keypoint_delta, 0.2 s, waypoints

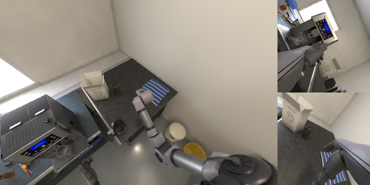R 5 678 397, 0 100 2, -28 -2 96, 96, tips 15 -12 123, 26 105 125, 5 106 125, -11 40 66, -27 38 59. L -311 784 -20, 26 -23 94, 96 -3 -28, 0, tips 65 -96 80, 24 -80 105, 5 -84 111, -14 -78 106, -33 -68 91. Base. Head -31 56. Camera 963, 0 83 56, 100 0 0

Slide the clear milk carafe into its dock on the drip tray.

R500500500500500501500500501t500499500i500501500m500500500r500500500l500500500 L500500500500500500500500500t500500500i500500500m500500500r500499501l500500500 B535490442 E500500
